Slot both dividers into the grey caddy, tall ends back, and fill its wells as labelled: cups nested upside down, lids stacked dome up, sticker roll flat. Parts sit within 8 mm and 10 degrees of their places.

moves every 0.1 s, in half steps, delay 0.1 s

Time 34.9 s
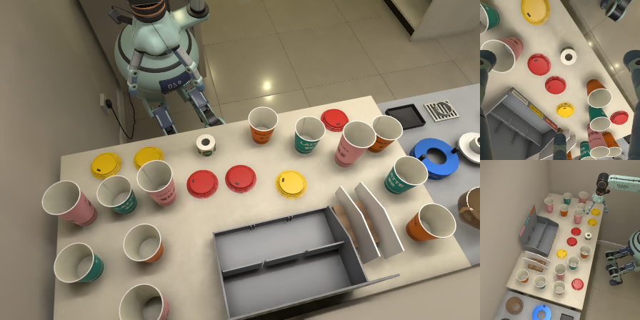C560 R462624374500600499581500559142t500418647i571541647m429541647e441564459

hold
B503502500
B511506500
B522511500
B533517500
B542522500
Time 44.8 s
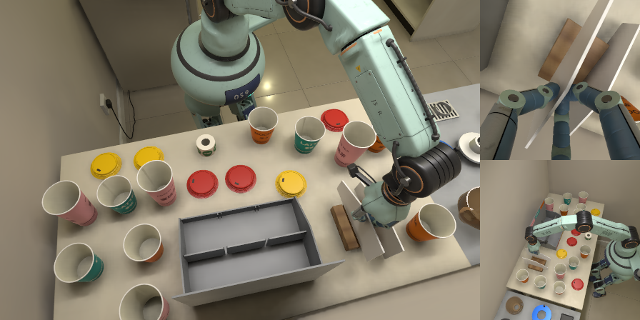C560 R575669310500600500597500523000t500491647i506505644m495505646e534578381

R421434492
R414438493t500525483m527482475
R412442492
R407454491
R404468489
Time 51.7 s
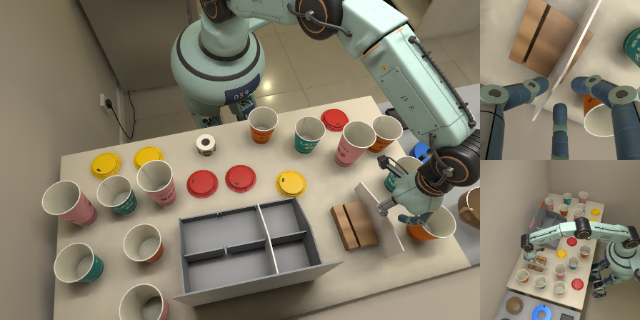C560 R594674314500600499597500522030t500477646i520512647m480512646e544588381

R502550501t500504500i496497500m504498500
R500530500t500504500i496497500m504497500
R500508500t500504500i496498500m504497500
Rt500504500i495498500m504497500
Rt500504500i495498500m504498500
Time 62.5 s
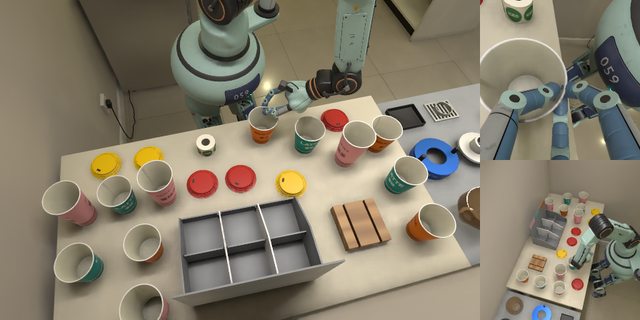C560 R524685399426567509524514596002t500491647i507505648m493505647e545561408

Rt500510494i489492492m510493492
Rt500511494i489492492m511492492
Rt500510495i489493493m510493494
hold
R500496500
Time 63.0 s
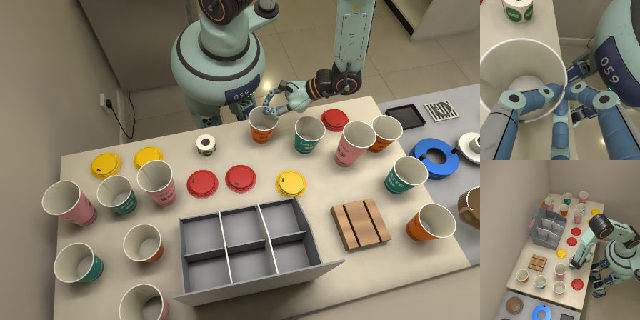C560 R524685399426567509524514596000t500493646i506505646m494504646e545561408

R499480495499496497500
R496464488497494493500
R490468473493488489500
R485484459489480484500
R484494449487474478500m509492494
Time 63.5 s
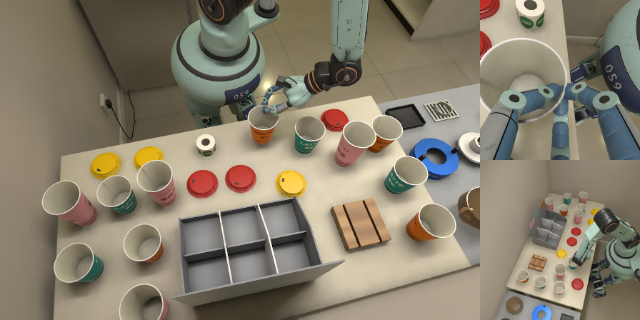C560 R522680393432573498517518597000t500493646i506505646m494504646e537553412

R482498440488474477500
R482500436487472476500
R482502433487472476500
R483504434488472474500
R484506432490472473500
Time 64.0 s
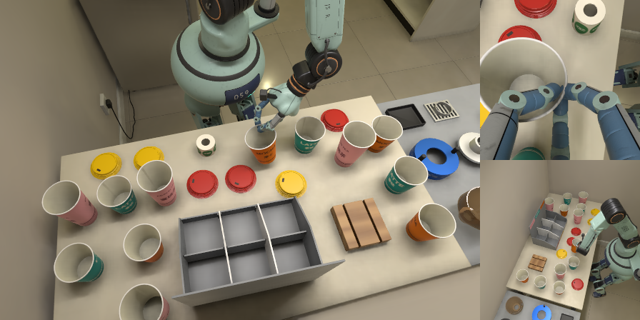C560 R517680375453585475497527596000t500492646i506505646m494504646e524546413

R483506434493472473500
R484506437496474472500
R486504445501474470500
R486502454504476470500
R485502467507476469500
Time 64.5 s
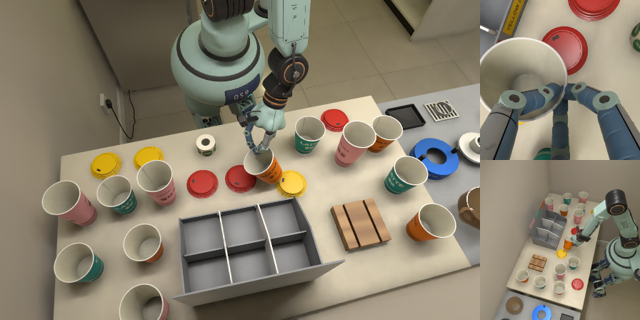C560 R514682359484593466482531593000t500492646i506505646m494504646e512543411

R485502482510478471500
R489500496510482476500m508491494
R491500499507486481500
R492502502505488484500
R493506508506486482500
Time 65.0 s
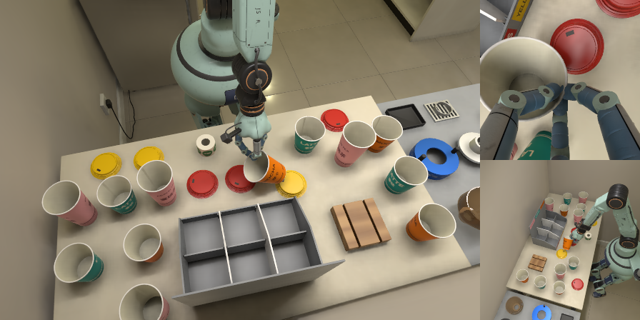C560 R511683357509596473473528592000t500492646i506504646m493504646e504543409

R493510519511482478500
R491514530514478476500
R489514542517476475500
R491512550520474479500
R491512558522474483500
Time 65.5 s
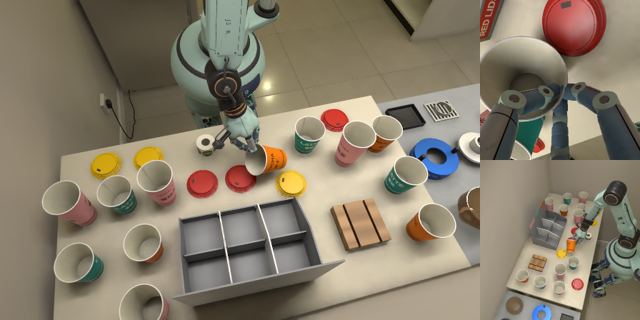C560 R509686367532594490460523588000t500492646i506504646m493504646e497545403

R489510557525474485500
R488510556527474486500
R487510553526474488500
R488508551527474490500
R489510545526476492500
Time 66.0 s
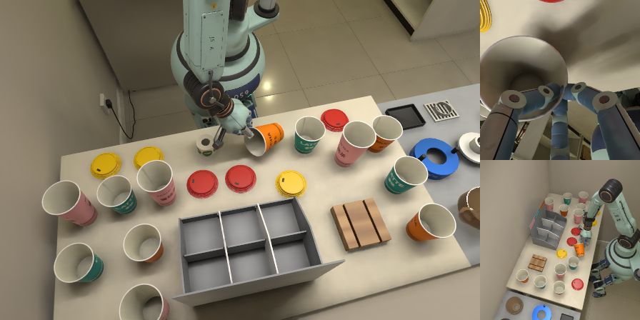C560 R507688383543588521441510580000t500492646i506504646m493504646e491550395

R491518534523478493500
R493526524517484494500
R496534514511490497500
R499534506t500507497i493495496m505495497
R501520503t500501499i499499499m501499499
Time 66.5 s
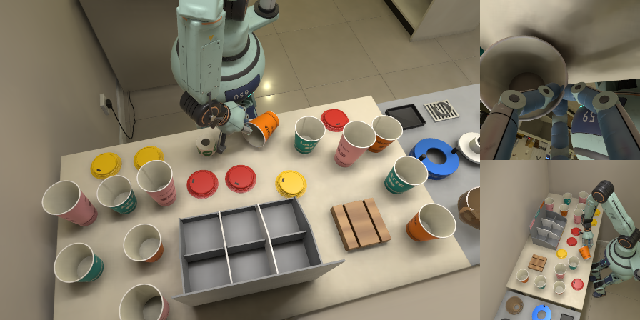C560 R505695389543582538432502573000t500492647i506505646m493504646e489559384

Rt500498500i502501500m499501500
R500500500t500496500i503502500m497502500
Rt500492500i506504500m493504500
Rt500488499i510505500m488506500
Rt500491500m491504501
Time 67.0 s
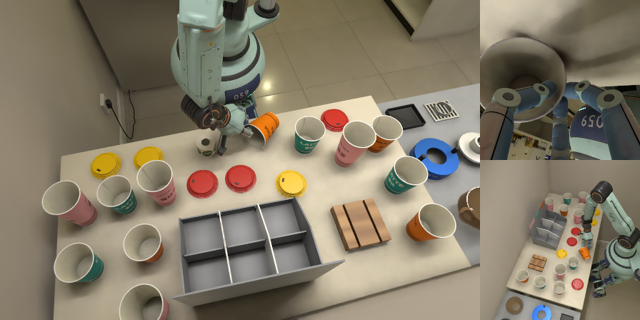C560 R505696389543582537432502573015t500483646i512508646m487508646e489560383

Rt500496500
hold
hold
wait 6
R487492483
R475484464497500501500t500494500i506503501m495503500
